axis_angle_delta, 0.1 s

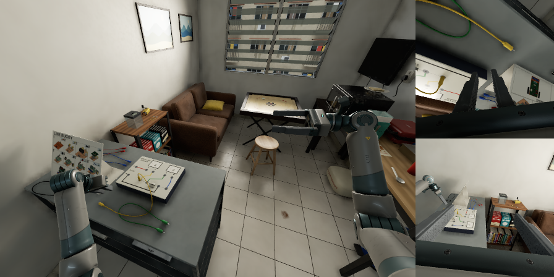R 647 -343 473, 46 88 -16, 89 -46 2, 128. L 652 456 118, 49 5 -87, -24 97 -8, 28. Base. Camera 143 -10 768, 81 -8 -59, -10 -99 0

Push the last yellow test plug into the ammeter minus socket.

right position: 0.0 0.0 0.0; rotation: -0.54 -0.83 0.09 0.1
left position: -1.0 1.5 -0.6; rotation: 0.18 0.07 0.98 11.7
